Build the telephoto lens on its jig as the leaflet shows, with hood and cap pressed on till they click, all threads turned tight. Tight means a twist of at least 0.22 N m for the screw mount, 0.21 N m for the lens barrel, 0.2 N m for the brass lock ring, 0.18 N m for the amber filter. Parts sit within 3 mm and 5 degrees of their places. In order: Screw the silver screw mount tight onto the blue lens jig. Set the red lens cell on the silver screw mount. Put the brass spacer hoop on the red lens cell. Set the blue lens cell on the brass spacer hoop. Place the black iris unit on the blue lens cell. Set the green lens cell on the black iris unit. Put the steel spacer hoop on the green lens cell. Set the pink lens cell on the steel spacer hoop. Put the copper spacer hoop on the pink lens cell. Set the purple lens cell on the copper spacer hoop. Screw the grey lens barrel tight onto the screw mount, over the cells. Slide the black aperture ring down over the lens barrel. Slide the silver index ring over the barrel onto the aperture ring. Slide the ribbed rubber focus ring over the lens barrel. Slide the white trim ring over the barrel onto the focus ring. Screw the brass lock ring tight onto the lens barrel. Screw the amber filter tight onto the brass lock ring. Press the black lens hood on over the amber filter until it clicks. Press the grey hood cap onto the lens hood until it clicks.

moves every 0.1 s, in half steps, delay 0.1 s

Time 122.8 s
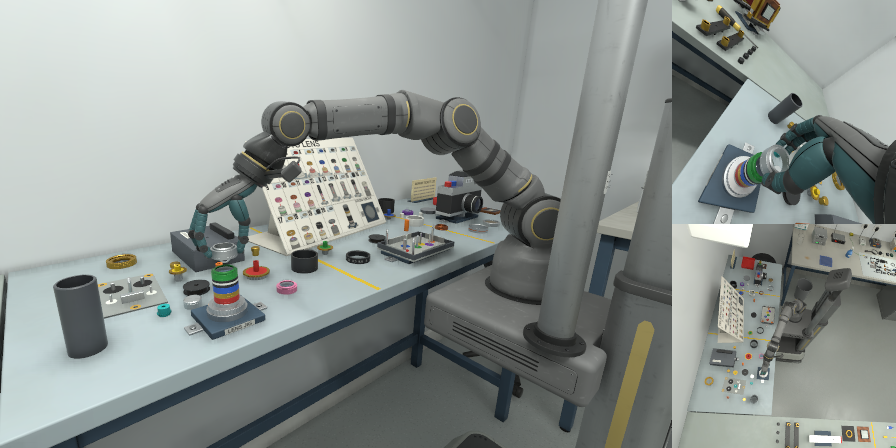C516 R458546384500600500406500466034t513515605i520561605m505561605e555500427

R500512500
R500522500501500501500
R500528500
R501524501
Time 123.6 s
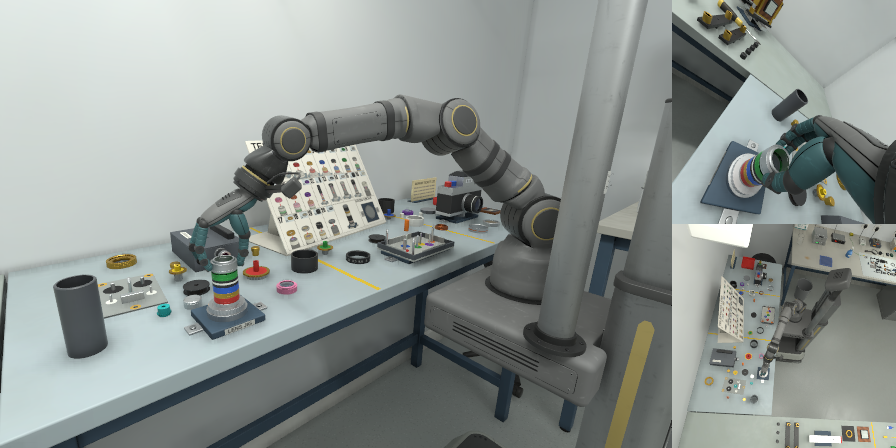C516 R458552384499600501406500466034t513515605i520561605m505561605e554500427

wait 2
Rt501511498i499494499m500495498
Rt500504500i500498500m500498500
Rt500499500i500501500m500501500
Rt500499500i500501500m500501500
Rt500498500i500502500m500502500
Rt500498500i500503500m500503500
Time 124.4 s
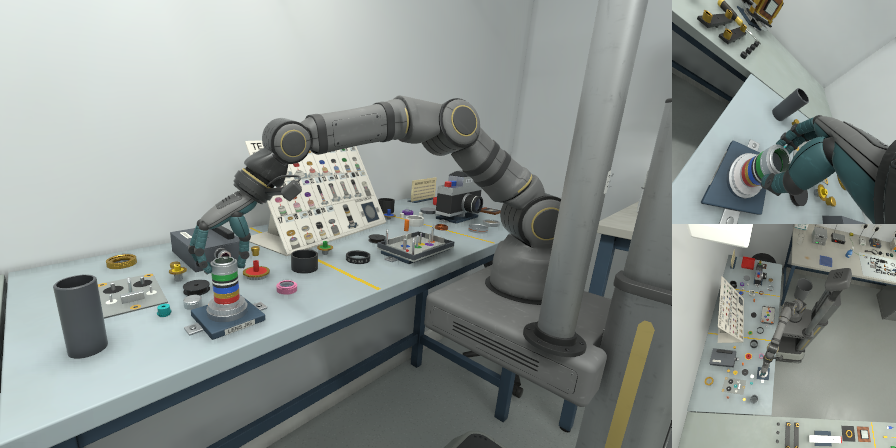C516 R458553384499600501406500466037t512513605i520563605m505563605e554500427

Rt500495500i500506500m500507500
Rt500492500i500509500m500510500
Rt500494500
hold
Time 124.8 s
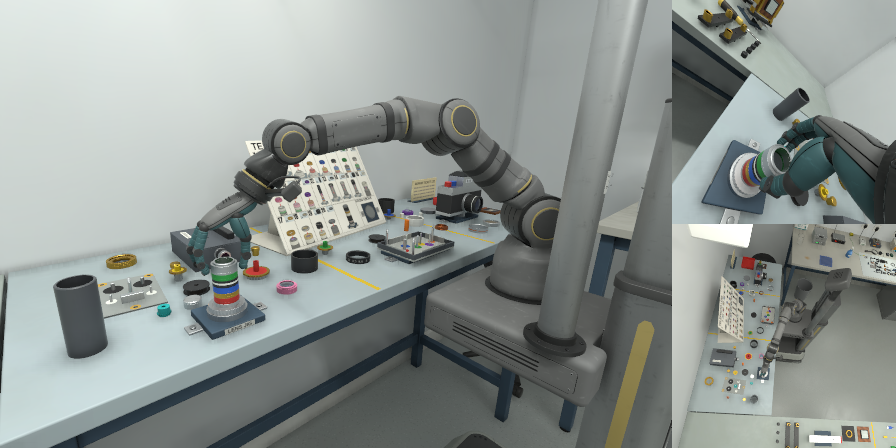C516 R458553384499600501406500466050t512507605i520570605m505571606e554500427

hold
hold
R500494503
R500476503
R504456507
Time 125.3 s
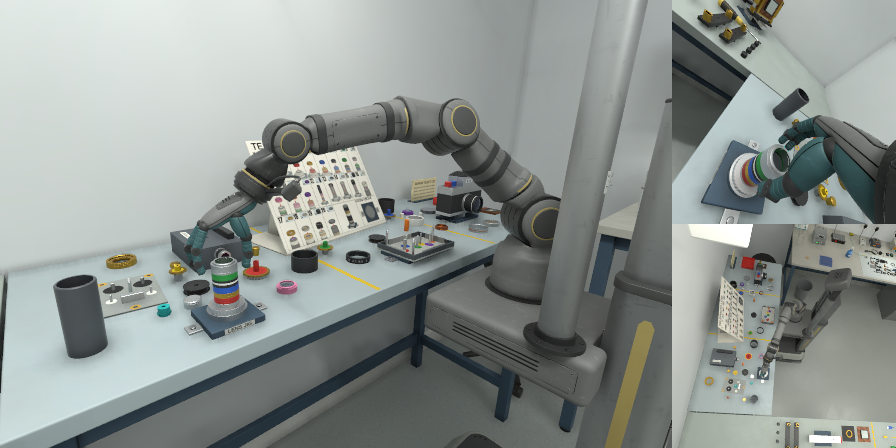C516 R458552384499600501406500466055t512505605i520573605m505573605e554500427

R517442525500504500500
R534442550500508500500
R554456580500510500500
R567476601499512499500
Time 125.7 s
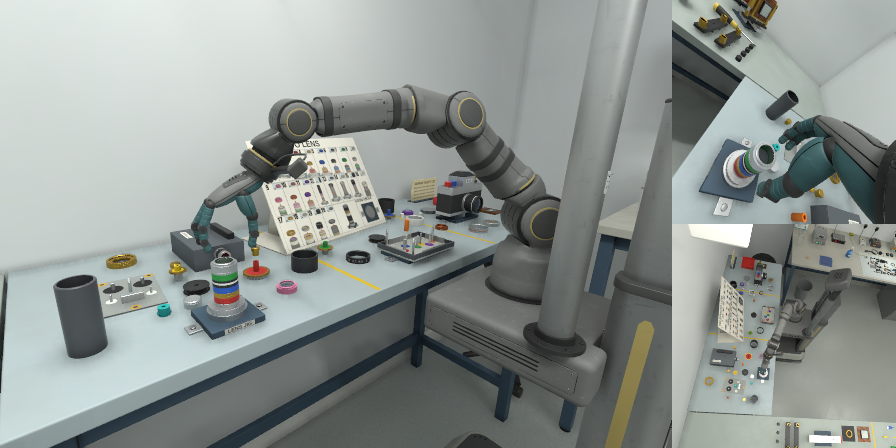C516 R462543390499600501405500469055t512505605i520573605m505573605e560494430

R574504611499512499500
R571532608499514499500
R561568591500514500500
R548594570499514499500
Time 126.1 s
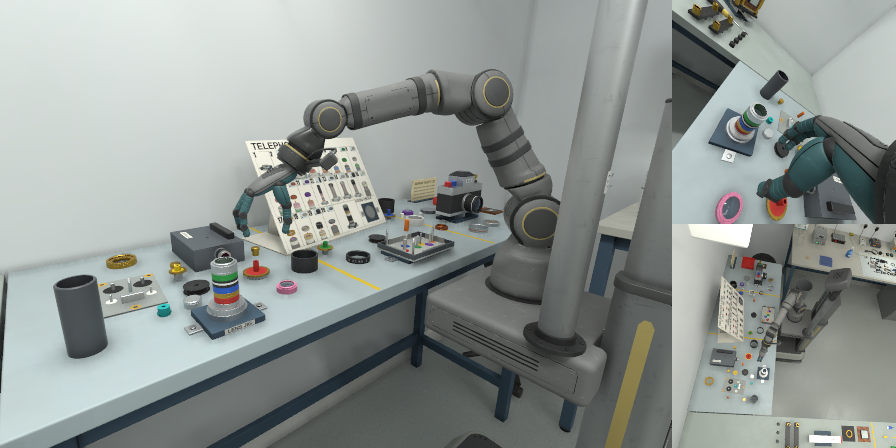C516 R474547408499600500403499476055t512505605i520573605m505573605e574485436

R530606545500512497500
R519598526500510497500
R509568513
R505536506
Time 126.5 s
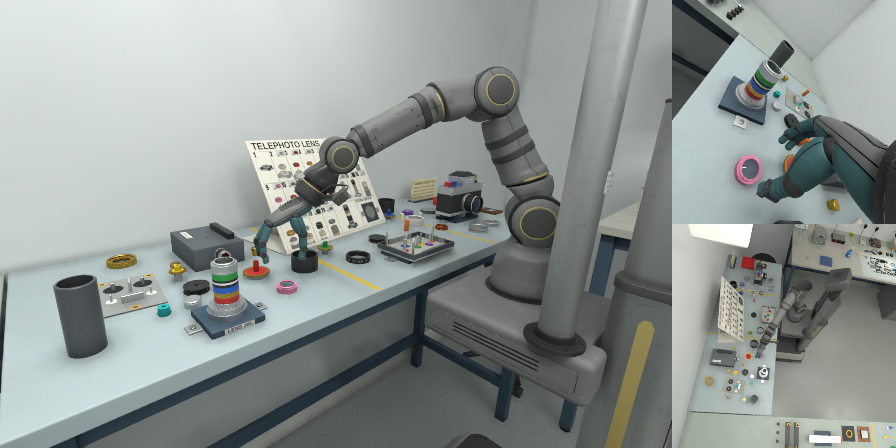C516 R478563413500600500402500482055t512505605i520573605m505573605e574485436

R503512503
hold
hold
hold
R505516493
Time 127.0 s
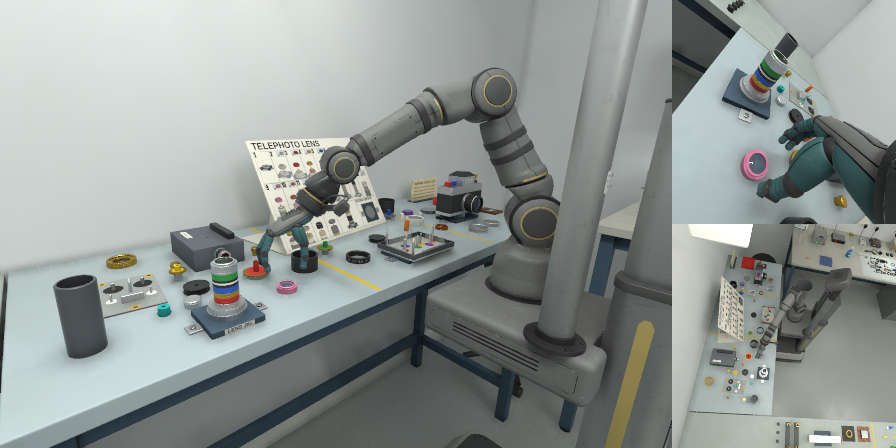C516 R478564413500600500402500482055t512505605i520573605m505573605e573485436

R508534485
R508546485
R506544492
R503534497
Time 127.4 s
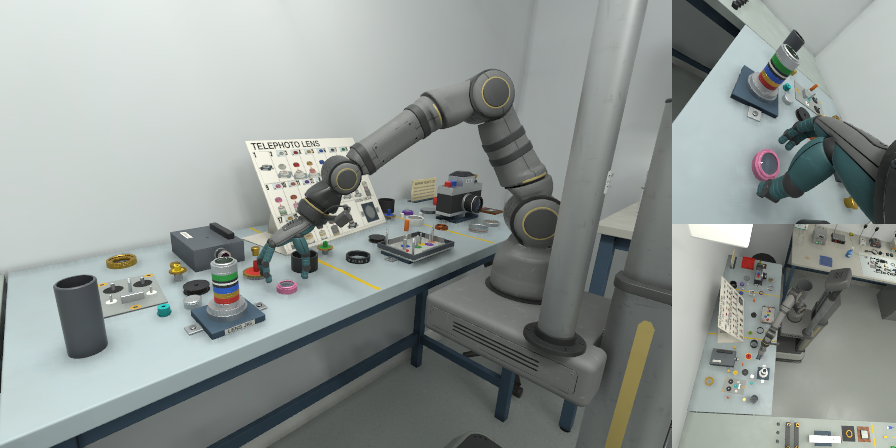C516 R479571411501600500402501482055t512505605i520573605m505573605e571486435

R500524500
hold
hold
R501502501
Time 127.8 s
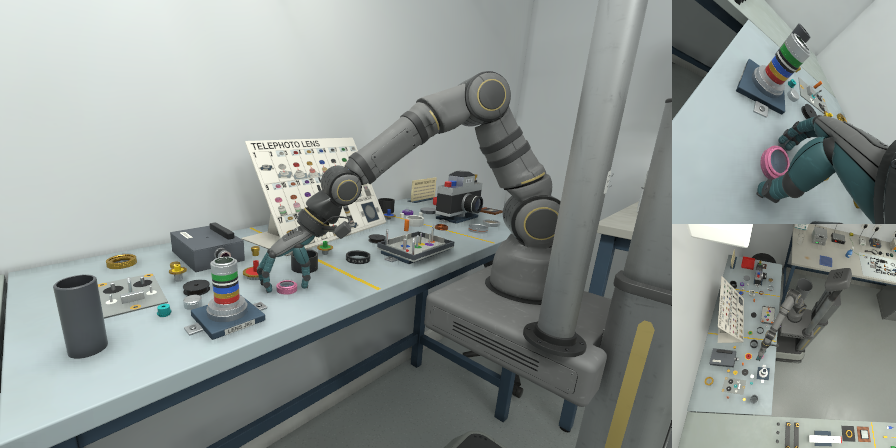C516 R479574411500600500402500482055t512505605i520573605m505573605e570487435

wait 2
R501502501500500500500t500504500i500495500m500495500
hold
Ri500495500
Rt500504500i500495500m500495500
Ri500495500m500495500
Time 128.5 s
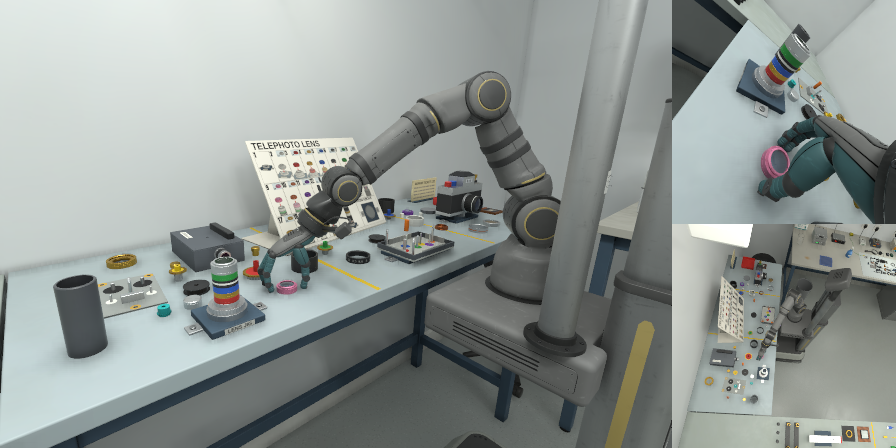C516 R479574411500600500402500482049t512507605i520568605m505569605e570487435

Rt500504500i500495500m500495500
Rt500504500i500495500m500495500
Rt500504500i500495500m500495500
Rt500505500i500495500m500495500
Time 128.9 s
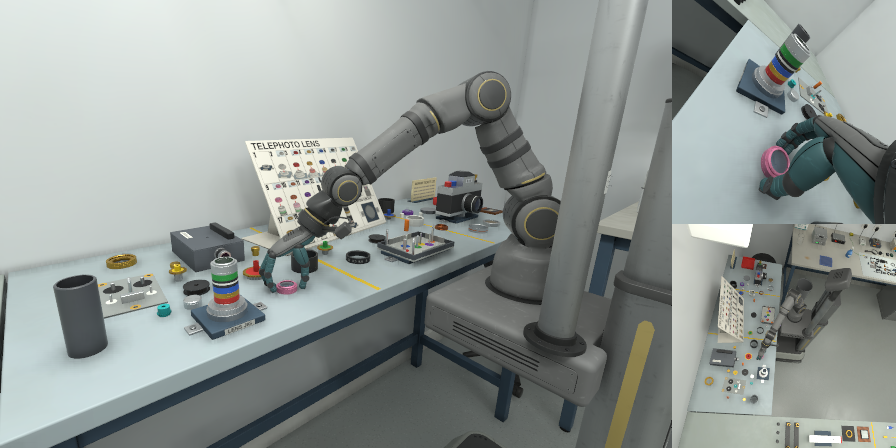C516 R479574411500600500402500482042t512510605i520564605m505564605e570487435

Ri500495500m500495500
Rt500505500i500494500m500495500
R503502503t501500500i500494500m500501500
R503502503500500500500t501504499i499498499m500499499
Rt501510499i499496499m500496499
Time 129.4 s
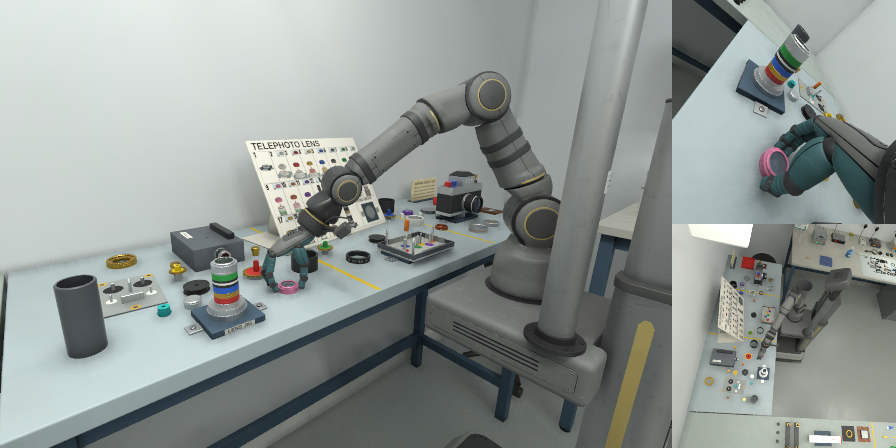C516 R479574411500600500402500482036t512511605i521559606m505559606e570487435

Rt501515498i499494498m500493498
Rt501515498i499493498
R501490501t500516497i499492498m500493498
R501470501
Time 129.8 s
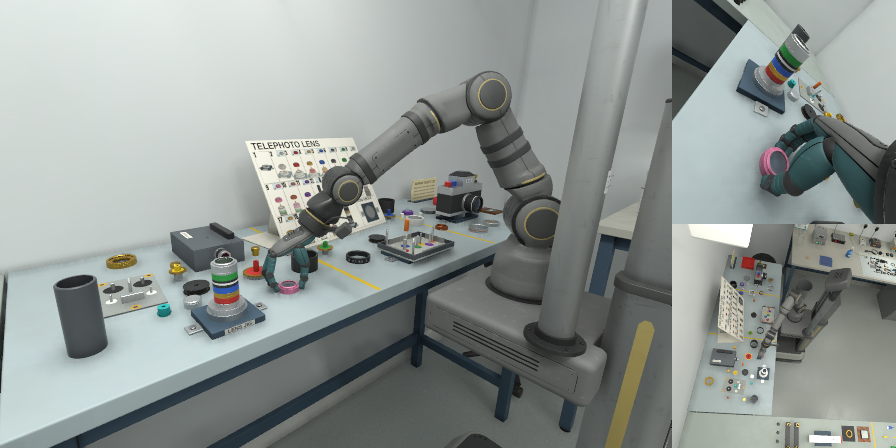C516 R479574411500600500402500482034t513513605i520559605m505559605e570487435

R499442499
R497418497
R488402487
R477392472
